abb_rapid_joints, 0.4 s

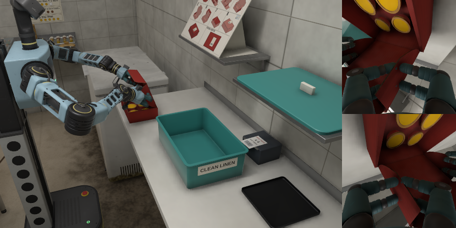R joints 61 61 -79 121 28 -27 -15, 541 -92 979, 70 57 -43, -41 81 42, 2, tips 19 -8 107, 19 10 110, -19 10 110, -19 -9 107. L joints 44 58 -60 120 -142 30 147, 543 88 981, 69 -59 -42, 44 80 -41, 2, tips 18 8 107, 19 -10 110, -19 -10 110, -19 8 106. Torso joints 696. Base. Camera 233 -1380 1602, 28 83 -48, 94 -33 -1
T_ROB_R: MoveAbsJ [61.0,61.5,-79.2,121.2,28.4,-27.5,-15.0], vmax, fine, tool0;
T_ROB_R: g_MoveTo 2.2;
T_ROB_R: Set_thumb [18.6,-8.4,106.8];
T_ROB_R: Set_index [18.6,10.0,109.6];
T_ROB_R: Set_middle [-18.6,9.6,109.6];
T_ROB_R: Set_ring [-18.6,-9.0,106.8];
T_ROB_L: MoveAbsJ [44.1,57.9,-60.0,120.2,-141.9,30.5,146.8], vmax, fine, tool0;
T_ROB_L: g_MoveTo 2.4;
T_ROB_L: Set_thumb [18.5,8.4,107.3];
T_ROB_L: Set_index [18.6,-10.2,109.8];
T_ROB_L: Set_middle [-18.6,-10.4,109.5];
T_ROB_L: Set_ring [-18.6,7.7,106.1];
Set_torso [695.6];
Set_base [0.0,0.0,0.0];

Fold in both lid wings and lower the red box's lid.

T_ROB_R: MoveAbsJ [60.0,61.3,-78.8,121.2,26.4,-27.0,-14.2], vmax, fine, tool0;
T_ROB_R: g_MoveTo 0.0;
T_ROB_R: Set_thumb [18.6,-6.5,106.6];
T_ROB_R: Set_index [18.6,4.1,104.4];
T_ROB_R: Set_middle [-18.6,4.1,104.2];
T_ROB_R: Set_ring [-18.6,-6.1,106.3];
T_ROB_L: MoveAbsJ [44.2,57.6,-60.2,119.8,-141.7,30.2,146.5], vmax, fine, tool0;
T_ROB_L: g_MoveTo 0.0;
T_ROB_L: Set_thumb [18.5,7.1,108.1];
T_ROB_L: Set_index [18.6,-2.8,102.5];
T_ROB_L: Set_middle [-18.6,-2.4,102.6];
T_ROB_L: Set_ring [-18.6,6.7,108.7];
Set_base [0.2,-0.2,0.0];
